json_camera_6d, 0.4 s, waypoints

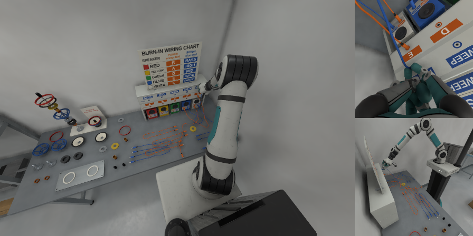R 194 -231 1009, -20 -4 98, -22 -97 -8, 22, tips 0 36 64, -15 13 84, 6 -5 139, -13 -5 140, 15 3 79. Base. Camera 919, 0 -61 -79
{"arm": {"position": [0.194, -0.231, 1.009], "rotation": [-0.954, 0.235, -0.185, -0.224, -0.971, -0.081], "gripper": 0.022, "thumb": [0.000, 0.036, 0.064], "index": [-0.015, 0.013, 0.084], "middle": [0.006, -0.005, 0.139], "ring": [-0.013, -0.005, 0.140], "little": [0.015, 0.003, 0.079]}, "base": [0.000, 0.000, 0.000]}

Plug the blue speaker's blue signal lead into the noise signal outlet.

{"arm": {"position": [0.190, -0.237, 1.011], "rotation": [-0.953, 0.241, -0.186, -0.228, -0.970, -0.090], "gripper": 0.007, "thumb": [0.000, 0.033, 0.091], "index": [0.006, -0.002, 0.024], "middle": [-0.001, 0.004, 0.141], "ring": [-0.005, 0.010, 0.145], "little": [-0.005, 0.005, 0.020]}, "base": [0.000, 0.000, 0.000]}
